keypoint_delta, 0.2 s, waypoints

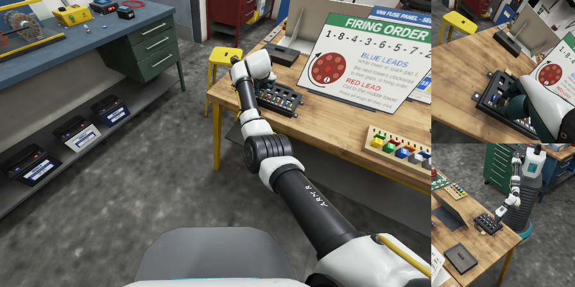R 191 471 631, 3 100 6, 54 -7 84, 0, tips 15 38 124, 16 58 126, 6 44 74, -10 40 66, -21 39 60. Base. Camera 531, 0 81 59, 100 0 0

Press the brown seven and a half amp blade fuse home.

R502500503500501495500501495t500500500i500498500m500500500r500500500l501500499 B500500500
